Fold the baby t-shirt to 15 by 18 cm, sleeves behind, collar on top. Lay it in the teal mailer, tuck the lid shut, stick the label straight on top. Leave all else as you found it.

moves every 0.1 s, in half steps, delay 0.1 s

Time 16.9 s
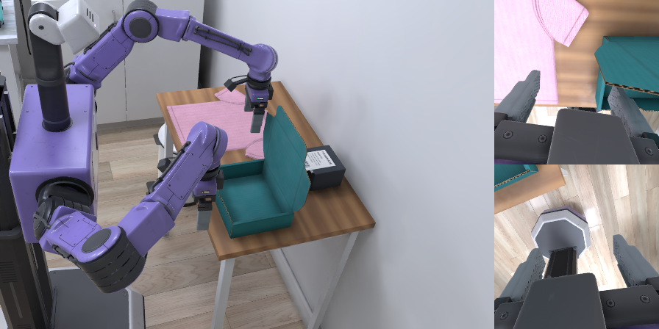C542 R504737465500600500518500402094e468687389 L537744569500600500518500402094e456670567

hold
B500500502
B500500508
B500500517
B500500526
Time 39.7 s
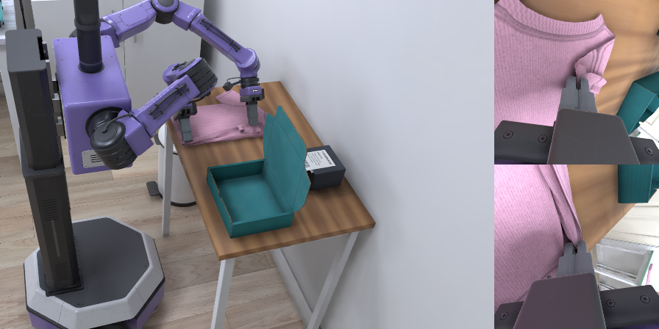C542 R490783582526561425521421442004e494702556 L545783612520579442526438426004e459710669

L500500498
hold
L500500498
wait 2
R500498500500502500510
R500494502
R497494506
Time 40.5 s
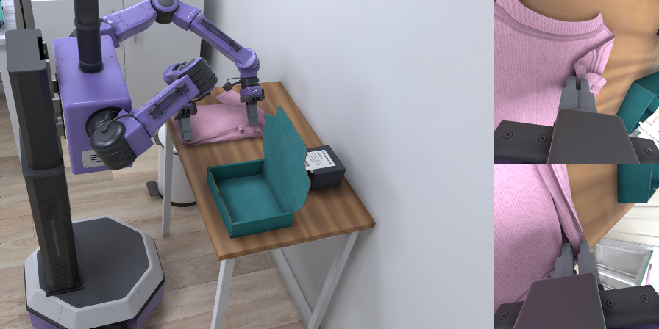C542 R490782582525561425520421442013e494702556 L545783612520579442526438426004e459710669

R497496507e502506500 L500500500
R496496511e504512503
R493498513e504516503
R495498513e501514504
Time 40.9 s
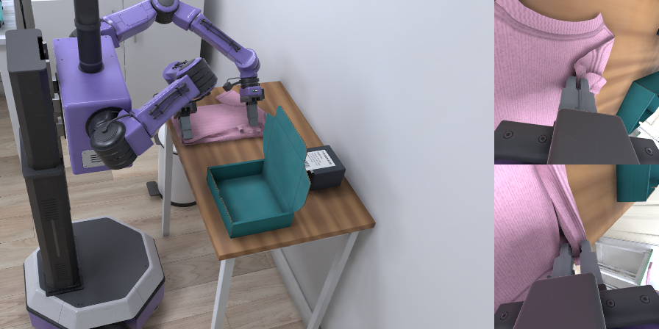C542 R489782584525561425520421442014e494703556 L545783612520579442526438426004e459710669

R495500513e501516506
R496500509
hold
hold
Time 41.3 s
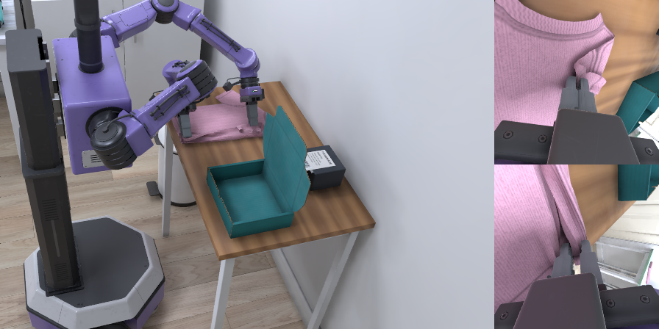C542 R489782585525561425520421442014e494705557 L545783612520579442526438426004e459710669

R500500502
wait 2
R500496500
R500490500
R500486500
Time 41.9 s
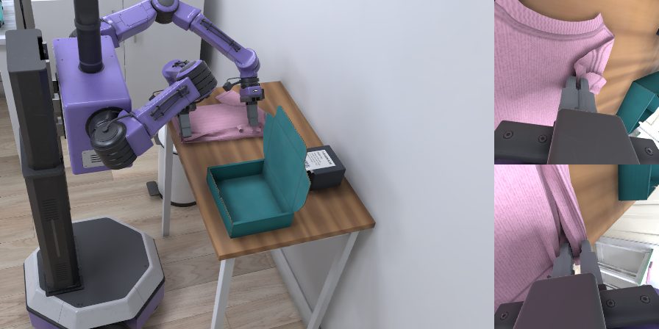C542 R489781586525561425520421442014e494705557 L545783612520579442526438426004e459710669

R500486500e505498495
R499488504
R497490507502500500500
R495492513504500501500
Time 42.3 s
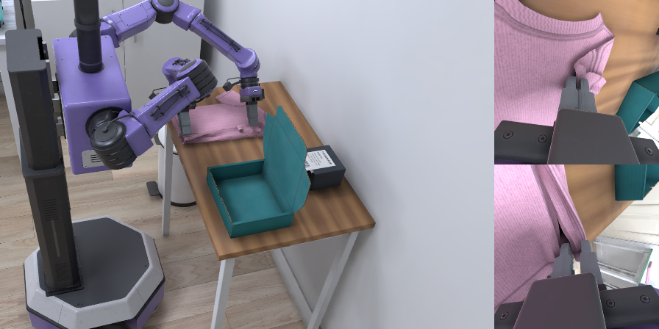C542 R488779586525562425520421442014e494704557 L545783612520579442526438426004e459710669

R492494519506500503500e502508502
R491496525507500503500e501512504
R489498526507500503500e501514504
R491500527508500501500e501516504
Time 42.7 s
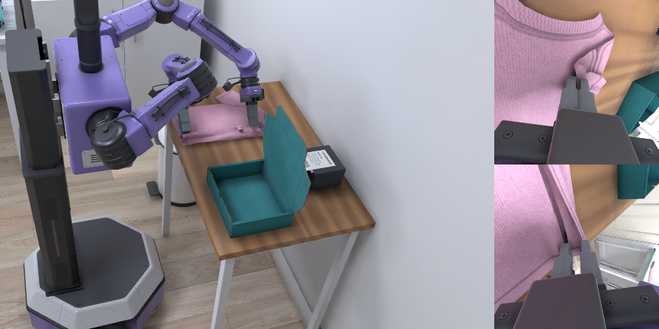C542 R487778590524565428521424439014e494705557 L545783612520579442526438426004e459710669

R491500527510500502500e504516503
R491500525509500504500e504516503
R492500523507500503500
hold
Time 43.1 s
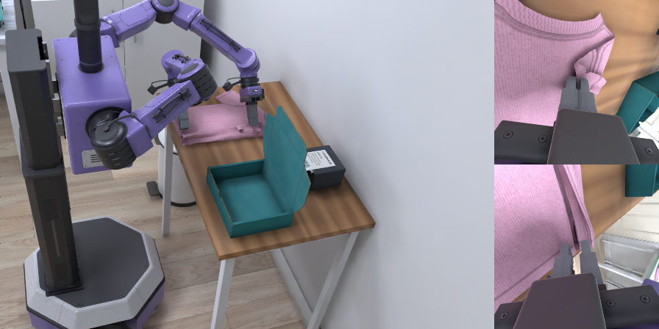C542 R486778594523568431522427436014e495708558 L545783612520579442526438426004e459710669

R496500509504498501500
hold
hold
R500500500500500500500
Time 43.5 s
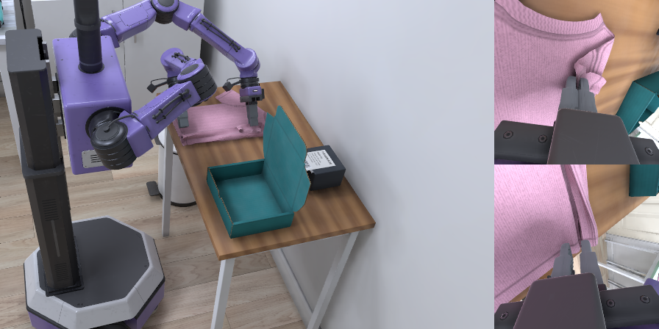C542 R485778595523569432523428435014e494708558 L545783612520579442526438426004e459710669

hold
hold
R500494498506500503534
R500490498511500504500
R501486496517500505500e526484468
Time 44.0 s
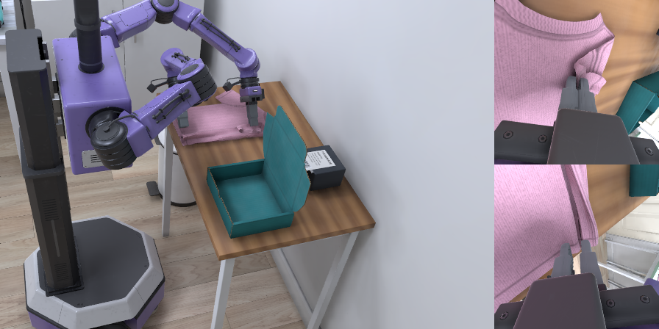C542 R485778595523570433523429434028e496708557 L545783612520579442526438426004e459710669

R501484496521500508500e530480461
R503482494525500509500e535484458
R503484494525500509500e542496449
R504486491529500510500
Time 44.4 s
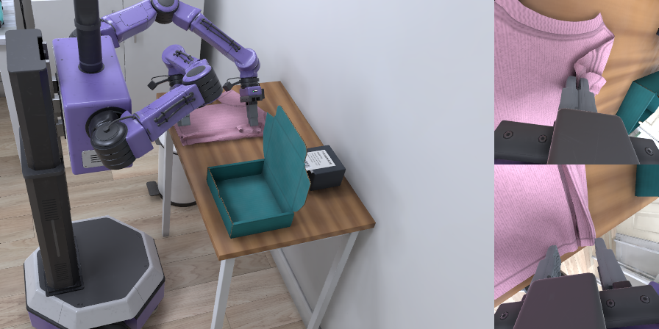C542 R486776594520578441526438426048e501705550 L545783612520579442526438426004e459710669

R504490489531500510500
R505492485534500513500
R508492481536500513500
R508494477538500513500e557538405
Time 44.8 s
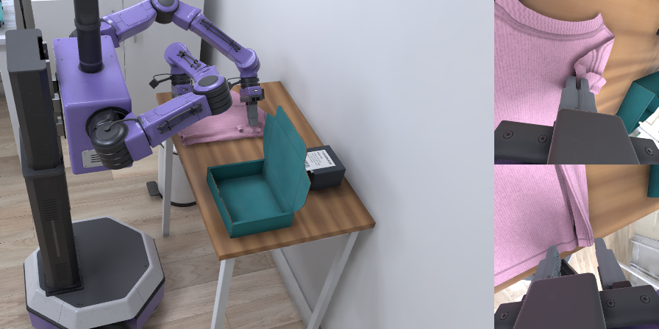C542 R486774592515588455530453417048e509708539 L545783612520579442526438426004e459710669

R509494473538502513500
R509498475538502513500
R508500477538500513500
R505506483536500513500e529562412
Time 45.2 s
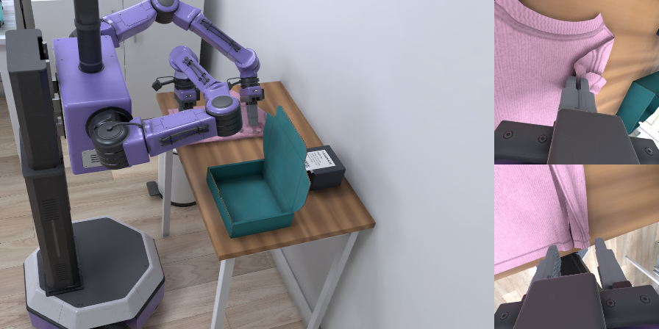C542 R488773589508596475532473409048e517715524 L545783612520579442526438426004e459710669

R505514487534500513500
R502522490528500511500
R503526494523500508500
R501526496515500505500
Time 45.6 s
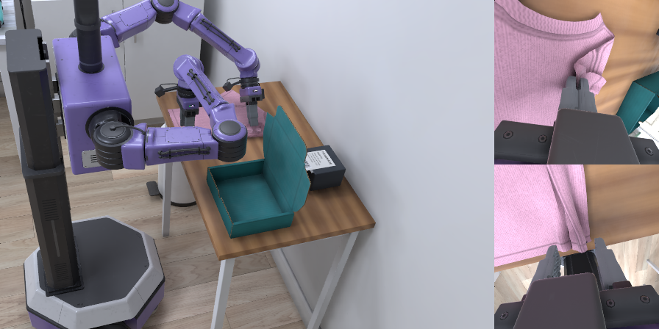C542 R488775587502600492533492406048e520725512 L545783612520579442526438426004e459710669

R500526498509500504500
R500526500506500501500
R498526500506500501500e498530491
R500518500504500501500e500522490
